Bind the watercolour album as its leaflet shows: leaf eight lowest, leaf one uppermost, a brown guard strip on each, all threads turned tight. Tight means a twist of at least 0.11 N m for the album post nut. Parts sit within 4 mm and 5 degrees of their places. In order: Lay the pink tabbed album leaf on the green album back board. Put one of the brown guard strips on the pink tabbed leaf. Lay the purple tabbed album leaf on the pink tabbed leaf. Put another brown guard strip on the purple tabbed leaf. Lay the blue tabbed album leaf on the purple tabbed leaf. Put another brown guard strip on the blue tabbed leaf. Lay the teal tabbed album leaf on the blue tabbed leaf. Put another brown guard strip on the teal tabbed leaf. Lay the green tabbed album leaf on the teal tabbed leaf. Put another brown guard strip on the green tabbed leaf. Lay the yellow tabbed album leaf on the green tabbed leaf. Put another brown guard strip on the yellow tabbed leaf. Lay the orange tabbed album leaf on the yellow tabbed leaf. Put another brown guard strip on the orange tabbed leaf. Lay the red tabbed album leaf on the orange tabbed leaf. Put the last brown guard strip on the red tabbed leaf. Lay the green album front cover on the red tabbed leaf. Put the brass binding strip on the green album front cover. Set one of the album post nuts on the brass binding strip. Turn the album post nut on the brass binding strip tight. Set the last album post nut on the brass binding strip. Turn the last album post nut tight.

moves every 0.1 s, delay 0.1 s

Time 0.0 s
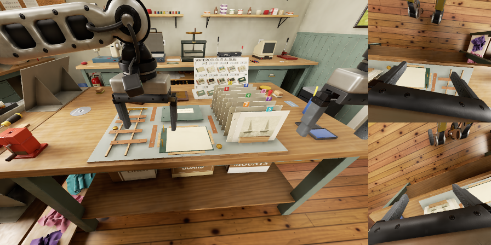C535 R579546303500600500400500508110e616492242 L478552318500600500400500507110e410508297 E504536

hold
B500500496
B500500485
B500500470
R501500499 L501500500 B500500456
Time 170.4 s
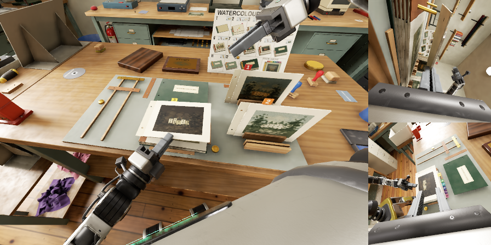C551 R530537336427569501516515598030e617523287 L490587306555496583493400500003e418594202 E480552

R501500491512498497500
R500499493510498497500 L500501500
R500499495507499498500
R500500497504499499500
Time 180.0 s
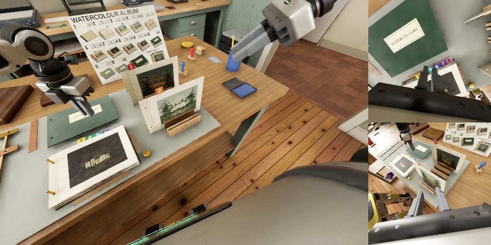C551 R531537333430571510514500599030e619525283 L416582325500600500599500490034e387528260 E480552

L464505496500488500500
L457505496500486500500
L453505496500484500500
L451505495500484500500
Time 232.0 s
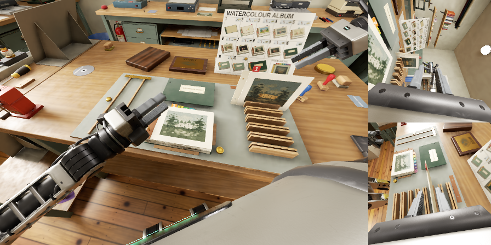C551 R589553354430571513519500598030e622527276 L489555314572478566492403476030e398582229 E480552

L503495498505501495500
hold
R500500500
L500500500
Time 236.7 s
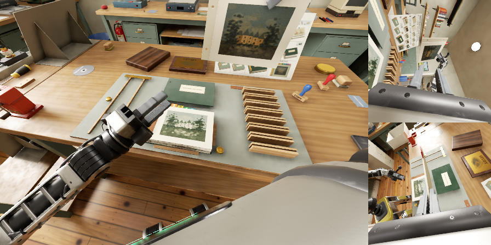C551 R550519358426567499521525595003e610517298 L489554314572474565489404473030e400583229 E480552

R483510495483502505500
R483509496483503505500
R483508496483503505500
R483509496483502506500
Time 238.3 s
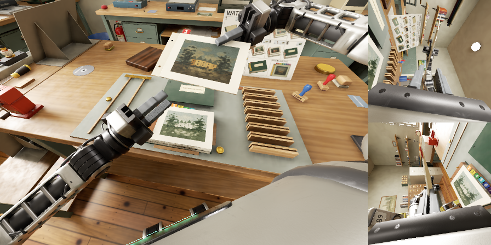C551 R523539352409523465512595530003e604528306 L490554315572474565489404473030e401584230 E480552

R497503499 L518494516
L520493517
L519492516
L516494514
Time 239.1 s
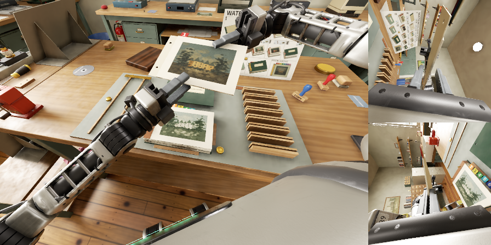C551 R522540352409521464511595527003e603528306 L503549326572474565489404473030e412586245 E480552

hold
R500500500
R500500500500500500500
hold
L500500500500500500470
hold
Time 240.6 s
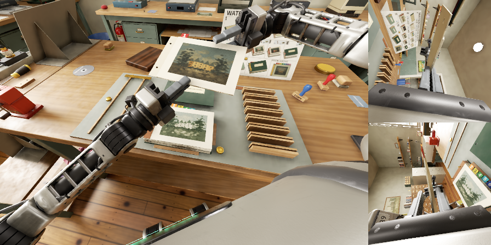C551 R522540352409521464511596527030e603528307 L503549326572474565489404473003e412586245 E480552

R517497507
R528494510501500500500e502496499
R535492511504499499500e501494499
R529494505508499498500e503494497 L499504498499500500500
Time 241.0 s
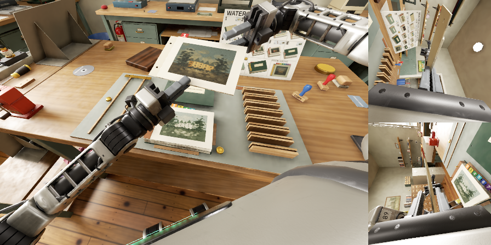C551 R535537356409523465512594531030e604527306 L503550326572474565489404473003e412586245 E480552

R513498495513498496500 L497510494497498500500
R502500488516497495500 L494515489496497500500
R500500486518497495500 L493519485494496500500
R500501486518498495500 L492524483492495500500
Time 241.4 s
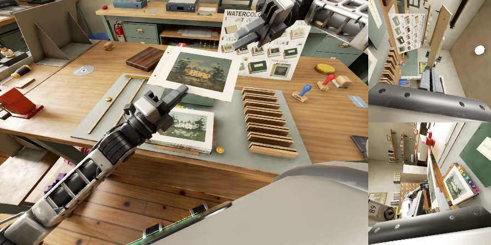C551 R536537352412536468516584551030e608525302 L501556322569479569491403480003e413590236 E480552

R500501486517498495500 L491528480492495500500
R500501487517498495500 L490529479491495500500
R499500488517498495500 L490529480491494500500
R500500487517497495500 L492528482492495501500
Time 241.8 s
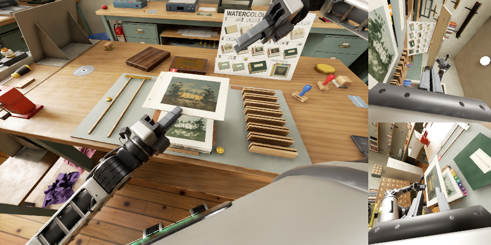C551 R536538346417550477520567572030e613524295 L496569313563490577492401493003e415595219 E480552

R500500487517497495500 L494527484493496501500
R500500488517498495500 L495526489495497500500
R500501488517498495500 L497524493497498500500
R500500488517497495500 L498521497499499500500
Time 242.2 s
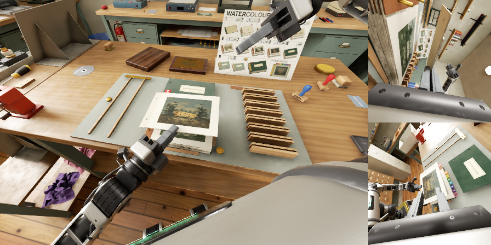C551 R536538340422561489522543587030e617525288 L494580308559497581493400501003e418595207 E480552

R500500488517497495500 L499518499
R500499489517498495500 L500514500
R500499489516498495500 L500510500
R500499490514498496500 L500507500
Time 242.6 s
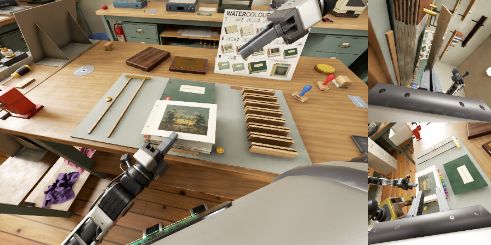C551 R536537335428569505521515597030e620525282 L494587307559497581493400501003e418595205 E480552

R499499492512498497500
R500500493509498497500
R500500495507499498500
R500500497505500499500
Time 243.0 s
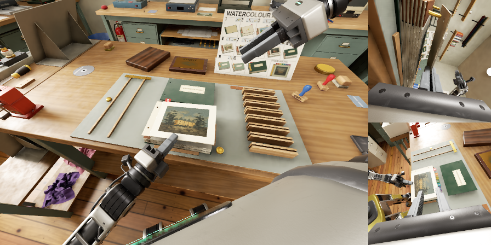C551 R536537332430570512519502598030e621526278 L494588307559497581493400501003e418595205 E480552

hold
hold
hold
L500501501
L500502502
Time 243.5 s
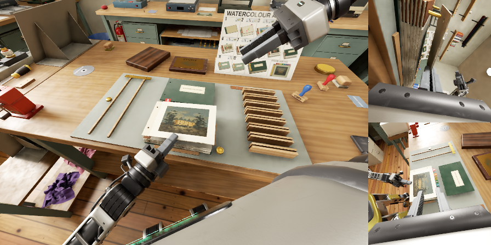C551 R536537332430570514519500598030e622526277 L494588307559497581493400501003e418595205 E480552

L499503502
L499502502
L499502502
L500503501
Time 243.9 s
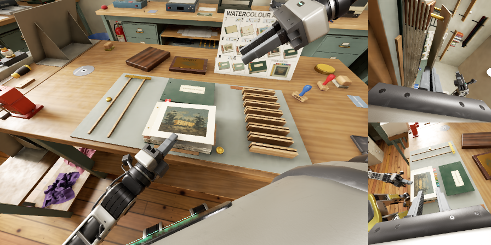C551 R536537332430571514519500598030e622526277 L493589308559497581493400501003e418595206 E480552

L500503500
L500503500
hold
hold
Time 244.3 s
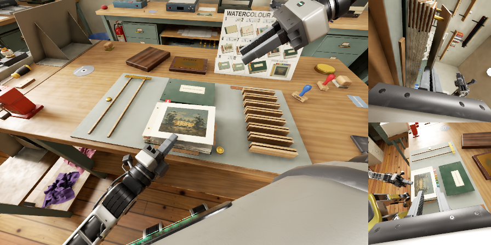C551 R536537332430571514519500598030e622526278 L493590308559497581493400501003e418595206 E480552

hold
L500502500
L500504500
L500504500
hold
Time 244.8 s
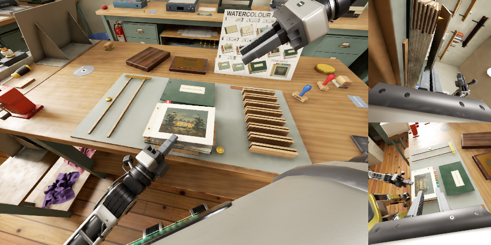C551 R536537332430571514519500598030e622526277 L493592308559497581493400501003e419595206 E480552

hold
hold
R500500500500500500504 L500499500500500500510
L500499500500500500507
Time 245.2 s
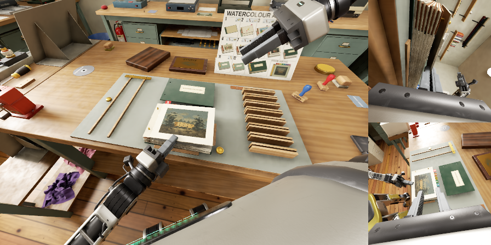C551 R536537332430571514519500598032e622526277 L493592308559497581493400501013e419595206 E480552

hold
hold
R501501502498501500500 L498500497
R502502505496505500500 L495501493
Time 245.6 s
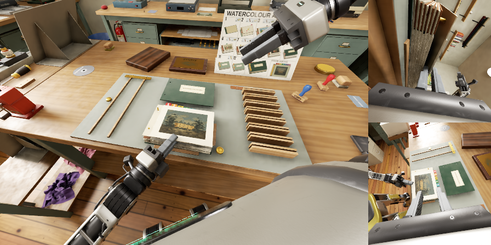C551 R536537332430571513520501598034e621526278 L493592308559497581493400501010e418595205 E480552

R503505509493509500500 L493501490
R504507512491511500500 L490500487
R505508514490513499500 L489498484
R505508515489514499500 L490494483
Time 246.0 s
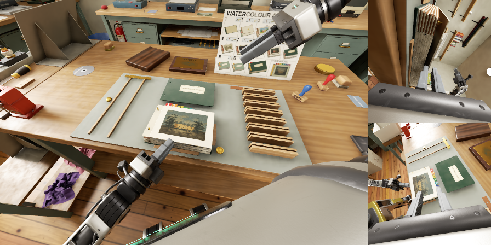C551 R538540337433573515536513592034e621525280 L489592302559497581493400501010e415592199 E480552

R505508515489514500500 L493490484
R505509515489515500500 L496487487
R505509515489515500500 L497486489
R506509515489515500500 L498486490
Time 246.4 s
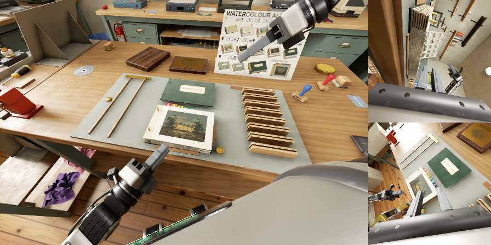C551 R540545345437576517557530576034e620525283 L486585296559497581493400501010e412589193 E480552

R506509515489515499500 L498488492
R505509514489514499500 L499490493
R505509514490514500500 L499491494
R506510514490515500500 L499492495
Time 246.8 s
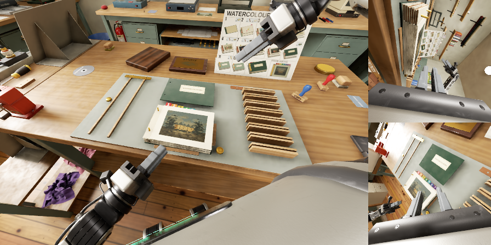C551 R543549351442579518572541556034e618525286 L486581292559497581493400501010e411587190 E480552

R506510514490516499500 L499495496
R505510514490515499500
R505510513490515499500
R506511513490515499500
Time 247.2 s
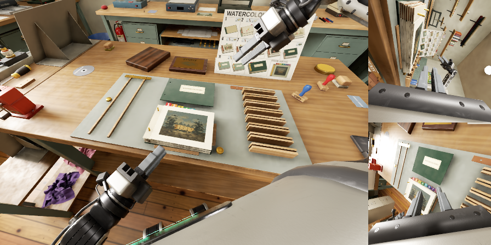C551 R545553357447583518583547530034e616525290 L486580292559497581493400501010e410587189 E480552

R505510513490515499500
R505510513491516499500e494497508
R505511513491516499500e494496506
R506510513491516499500
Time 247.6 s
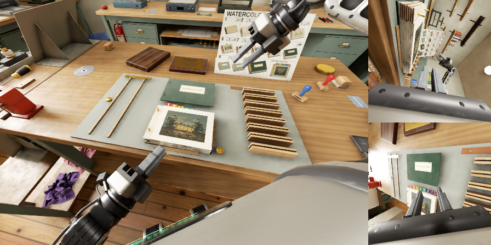C551 R548558363452586517588548502034e614524294 L486580292559497581493400501010e410586189 E480552

R506510512491515498500
R506511512492515498500
R505512512492516498500
R506512512492516498500
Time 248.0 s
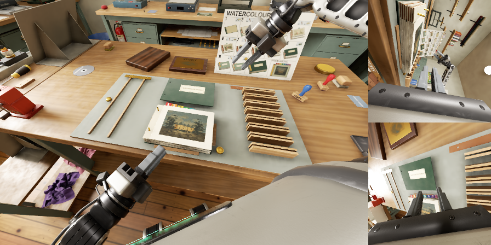C551 R550562368458589517587545478034e611524298 L486580292559497581493400501010e410587190 E480552

R506511511492516498500
R506510511492517498500
R505509511492517498500
R505509511493516498500
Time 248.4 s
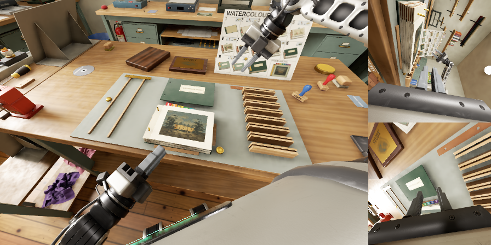C551 R553567373466593515577537448034e607524302 L486580292559497581493400501010e410587190 E480552

R506508510493516498500
R507507510493517498500
R507507510494517497500
R506507509494516497500
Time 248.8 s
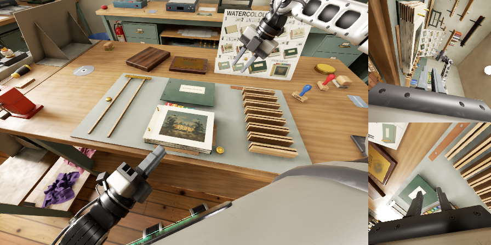C551 R556571377473595513562528427034e604524306 L486580292559497581493400501010e410587190 E480552

R506507509493516497500
R506507509493517497500
R507508509494517496500
R507509509495517496500
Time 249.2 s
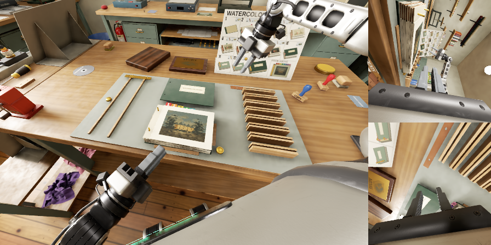C551 R558574381480597510545518412034e599524310 L486580292559497581493400501010e410587190 E480552

R506511508495517497500
R507512508496517496500
R507512508496517496500e489497508
R506513508496517496500e489498507
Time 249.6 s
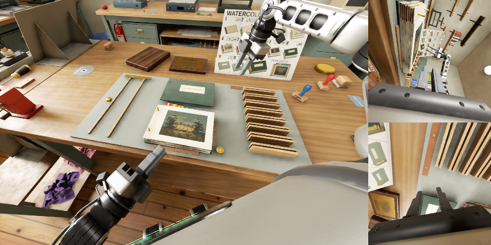C551 R561579384487599507521509403034e595523314 L486580292559497581493400501010e410587190 E480552

R507514508496517495500
R508515507496517495500
R507514507497517496500
R506513506497516496500
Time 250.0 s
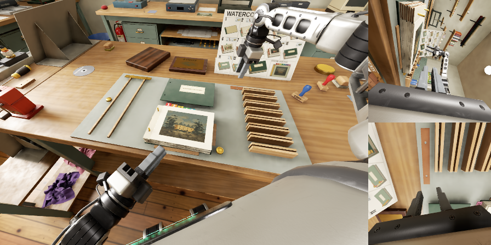C551 R564585388495600503495503400034e589525317 L486580292559497581493400501010e410587189 E480552

R505517505497513496500
R503523504498509497500
R502524503499505499500
R501520501
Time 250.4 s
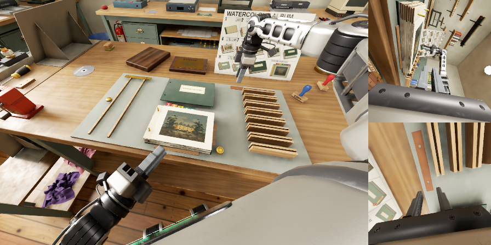C551 R566595389500600500480500402034e584529320 L486580292559497581493400501010e410587189 E480552

R500513500500501500500
hold
R500501500
hold
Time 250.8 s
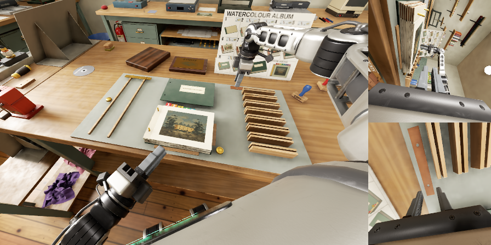C551 R566598389500600500479500402034e583531321 L486580292559497581493400501010e410587189 E480552

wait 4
R500501500
R500504501
R501506501
R500506500
R500505500
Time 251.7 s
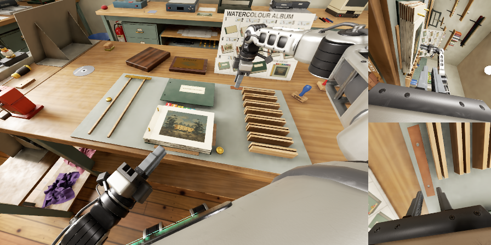C551 R566600390500600500479500402034e582532321 L486580292559497581493400501010e410587189 E480552

R500505500
R500505500
R500506500
R500506500
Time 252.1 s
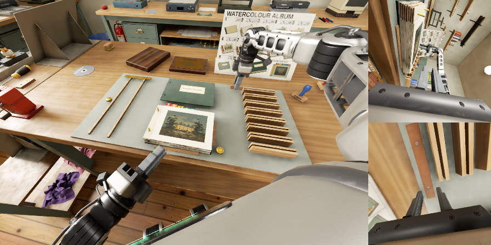C551 R566602390500600500479500402034e582533321 L486580292559497581493400501010e410587189 E480552

R500506500
R500505500
R500505500
R500504500
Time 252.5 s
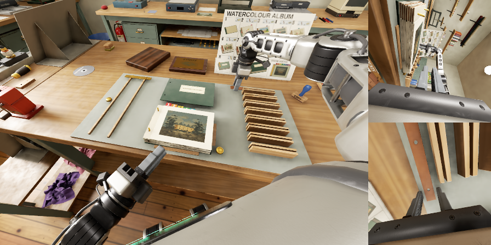C551 R566605390500600500479500402034e581534321 L486580292559497581493400501010e410587189 E480552

hold
hold
R500501500
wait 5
R500501500500500500466
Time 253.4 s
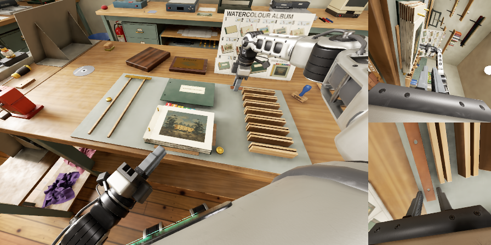C551 R566605390500600500479500402034e581534321 L486580292559497581493400501010e410587190 E480552

hold
hold
hold
R501495500
R501486500
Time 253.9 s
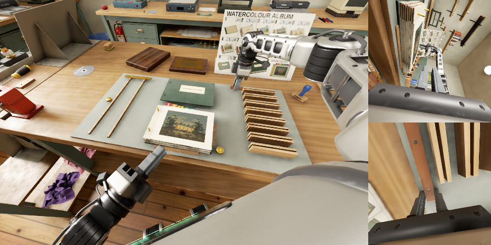C551 R567604390500600500479500402023e582533321 L486580292559497581493400501010e410587189 E480552

R495477497500498500500
R486472492500493500500
R478476486500488500500
R470486480500484500500
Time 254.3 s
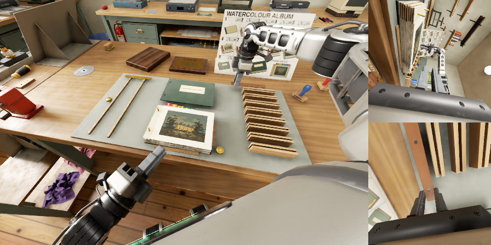C551 R561593386500600500489500401023e586528319 L486580292559497581493400501010e410587190 E480552

R464494477500482500500
R463496476500481500500
R463497476499481500500
R464497476499482500500
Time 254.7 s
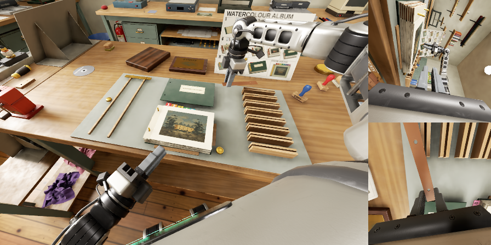C551 R545591376500600500518500402023e587527318 L486580292559497581493400501010e410587190 E480552

R464496476500482500500
R463496476500481501500
R463496476500481501500
R464496476500481500500e487495506
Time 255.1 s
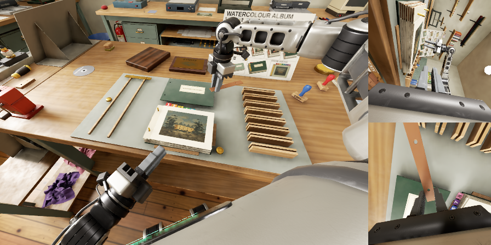C551 R529590365500600500545500411023e584526320 L486580292559497581493400501010e410587189 E480552

R463496476499481500500e484493507
R463496476499482500500
R464497476500482500500
R464497476500481500500
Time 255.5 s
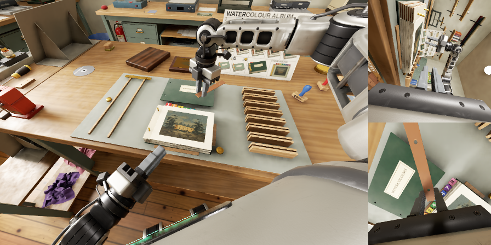C551 R512588355500600500569500427023e576524323 L486580292559497581493400501010e410587189 E480552

R464496476500481500500
R463496477500482500500
R463496477500482501500
R464496476499481501500
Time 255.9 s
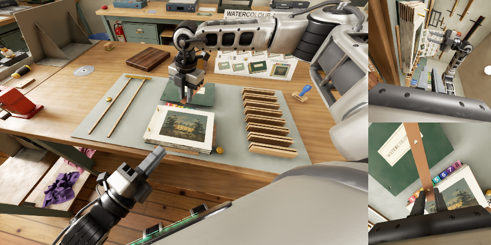C551 R498586346500600500585500447023e565524326 L486580292559497581493400501010e410587189 E480552

R466497477500482500500
R468497479500484500500
R472500482500486500500
R478506486500489500500
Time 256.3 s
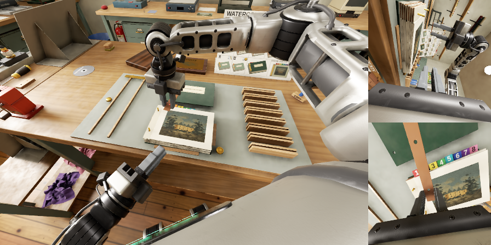C551 R483585336500600500596500471023e553524328 L486580292559497581493400501010e410587189 E480552

R485511491500492501500
R493514496
R498511499500499500500
R500505500
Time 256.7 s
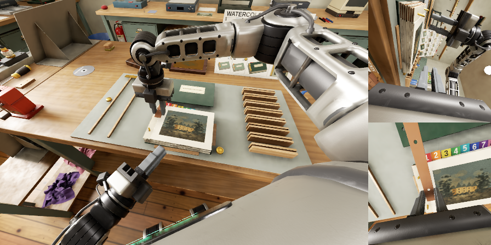C551 R477590332500600500598500481023e549526328 L486580292559497581493400501010e410587189 E480552

hold
hold
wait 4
R499500499
R498500497
